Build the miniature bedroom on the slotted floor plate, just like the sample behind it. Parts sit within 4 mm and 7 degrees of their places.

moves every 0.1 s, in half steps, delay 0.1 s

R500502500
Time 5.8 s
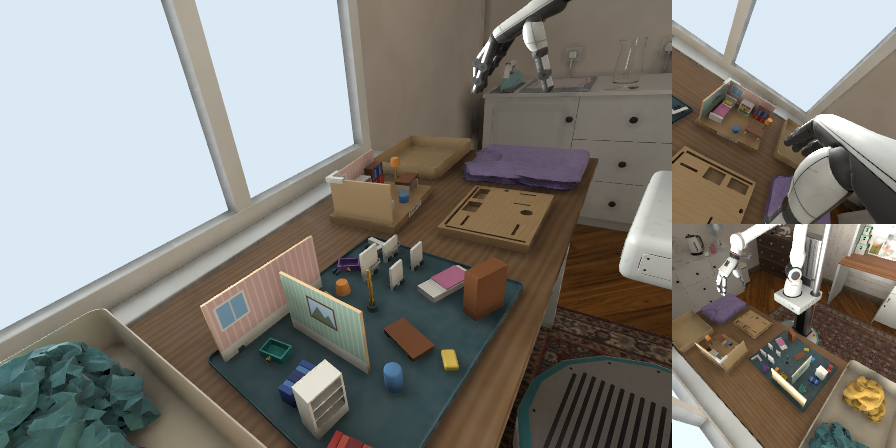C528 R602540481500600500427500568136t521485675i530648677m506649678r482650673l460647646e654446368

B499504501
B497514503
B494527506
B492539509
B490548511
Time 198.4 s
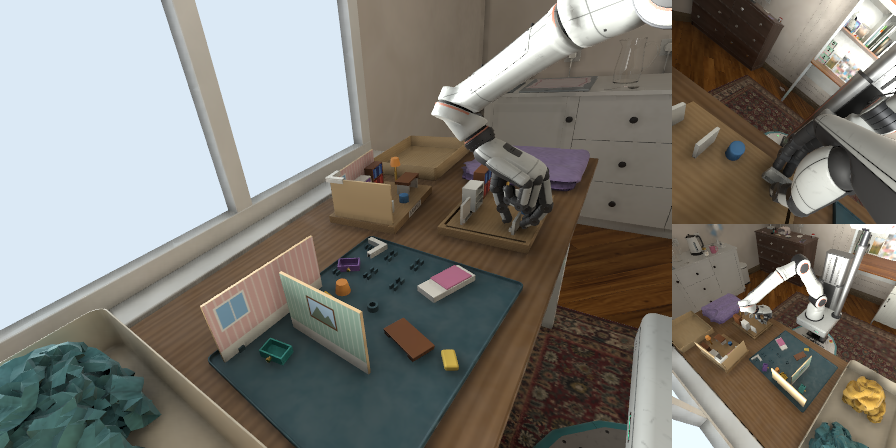C528 R592605435503600499580497440018t521547677i533586678m509586678r486558587l469557580e603499368

R494484496500496500500r500500503l500500502
R484462493500490500500r500500503l501499502
R464446485500480498500r500500503
R447438476500468498500r500500503
R433434470500458500500l501499501
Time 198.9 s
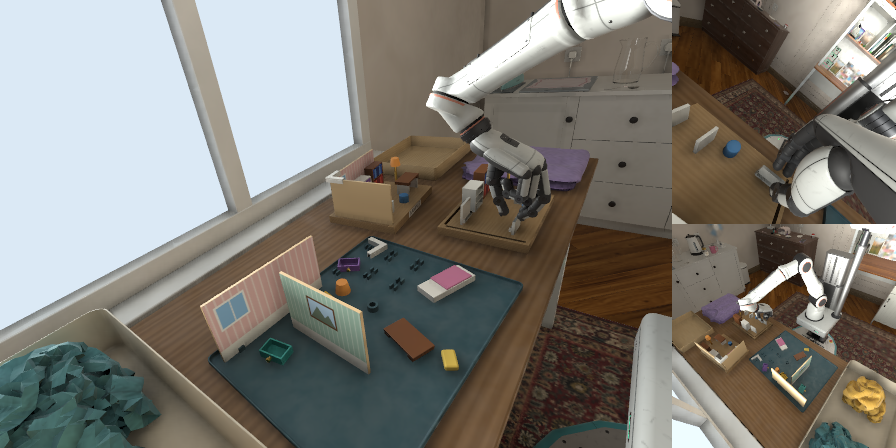C528 R588597433503600499585497447018t521547677i533586678m509587678r486558592l469556583e603497364

R427430470498452500500
R425436468498448498500
R423446467500448498500
R419458465500446500500
R415472465498444500500
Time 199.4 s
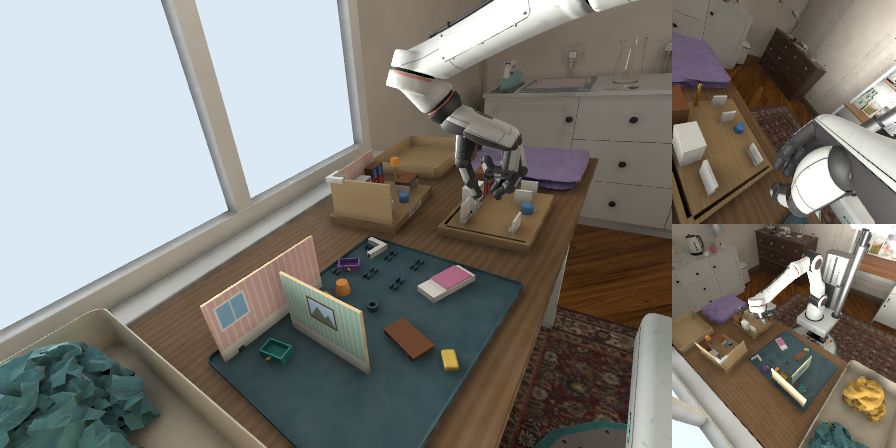C528 R568579425505600500599496489018t521547677i533586678m509587678r486557594l470556584e600492351

R417488465498446500500
R417496465500446502500
R421500467500446502500
R423502467500446502500
R423502467500446502500
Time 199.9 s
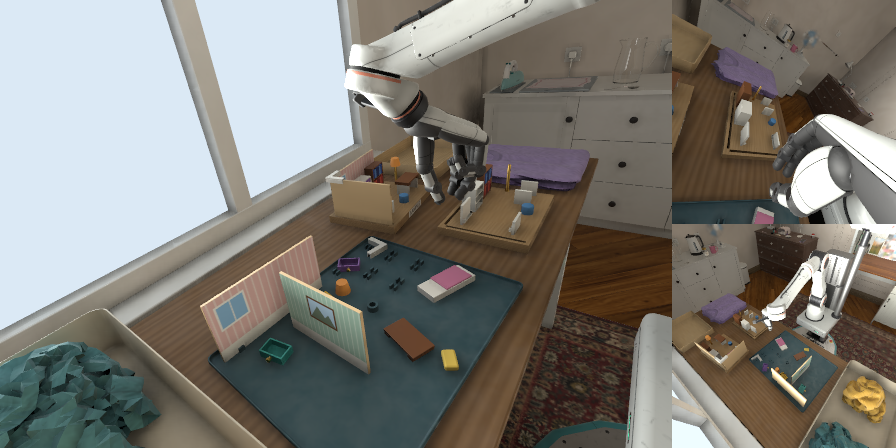C528 R545575416505600502591494541018t521547677i533586678m509587678r486557594l470556584e598491342

R425502470500446504500
R425502470498446504500
R427502470498448502500
R425502470500446502500
R423502469500444504500
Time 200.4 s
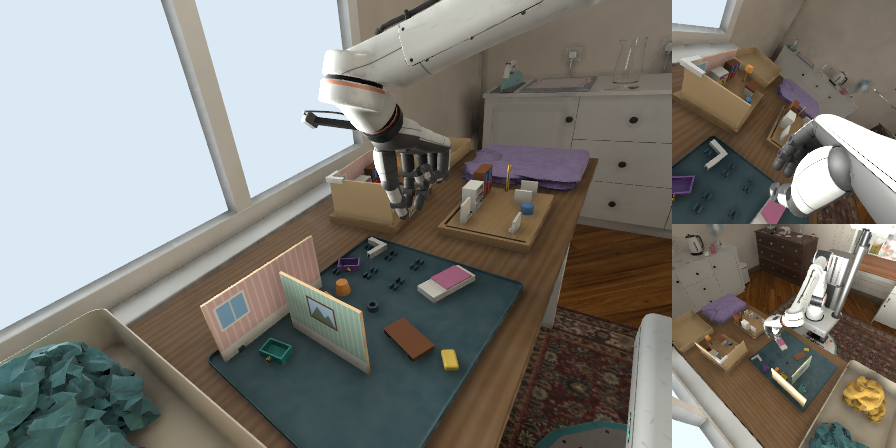C528 R523574407505600503560495580018t521547677i533586678m509587678r486557594l470556584e597490337

R425502470500446504500
R425502470500448504500
R423502469498446504500
R421502469498446504500
R419502469500446506500
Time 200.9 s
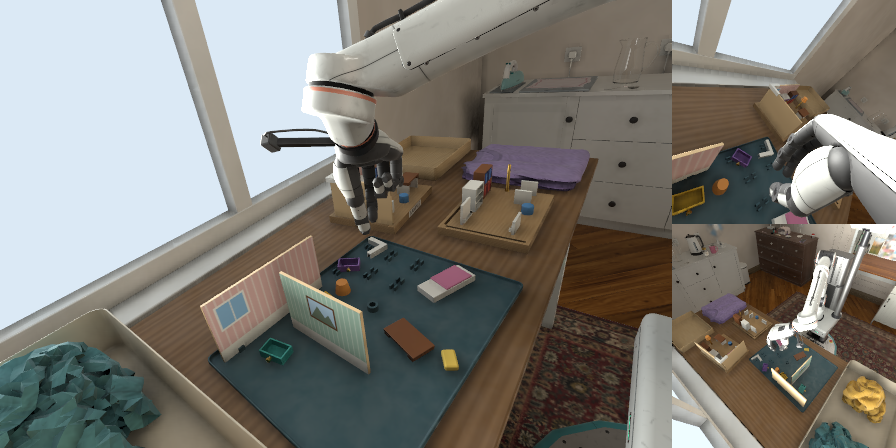C528 R501575398503600505511495599018t521547677i533586678m509587678r486557594l470556584e597490333

R417500467500446506500
R413500467498446504500
R409502465498446504500
R405502465498448506500
R405500465498450506500
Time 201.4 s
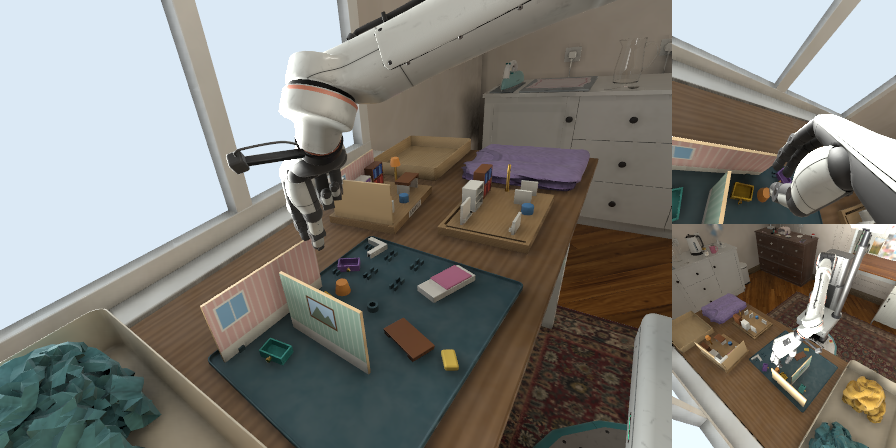C528 R477575388501600505461496592018t521547677i533586678m509587678r486557594l470556584e593491333

R409500467498454506500
R419502471498462506500
R435500478500472506500
R452500484500482504500
R476500491498492504500
